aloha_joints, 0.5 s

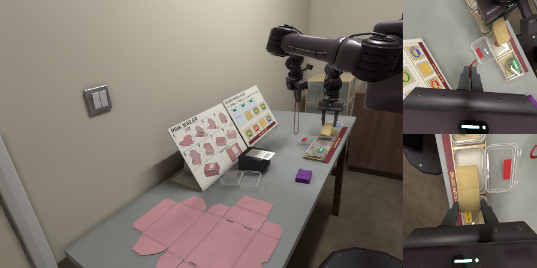R joints 98 58 -122 112 -61 -1 37, 407 -247 102, -3 10 -99, 97 25 0, 45. L joints 103 4 -103 78 -62 14 59, 514 -121 251, 8 -30 -95, -93 33 -18, 3. Torso joints 797. Base. Camera -195 1015 605, 76 -54 -36, -61 -78 -11
[1.796, 0.062, -1.796, 1.368, -1.084, 0.252, 1.023, 0.03, 1.707, 1.009, -2.135, 1.951, -1.064, -0.015, 0.644, 0.41, 0.797, 0.000, 0.000, 0.000]

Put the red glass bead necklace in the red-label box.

[1.796, 0.062, -1.796, 1.368, -1.084, 0.253, 1.022, 0.00, 1.681, 0.975, -2.130, 1.938, -1.047, -0.026, 0.665, 0.38, 0.797, 0.000, 0.000, 0.000]
